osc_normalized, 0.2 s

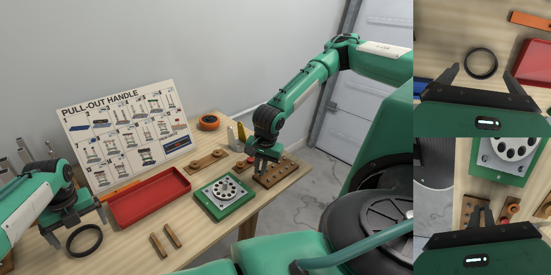R 437 -95 49, 1 0 -100, 93 37 1, 11. L 595 445 48, 0 -1 -100, -4 -100 1, 106. Base. Camera 103 403 598, 64 -51 -58, -64 -77 -2

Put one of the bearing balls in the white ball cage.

[-0.002, 0.167, 0.060, 0.000, 0.000, 0.000, 1.00, 0.000, 0.000, 0.000, 0.000, 0.000, 0.000, -0.92, 0.000, 0.000, 0.000]
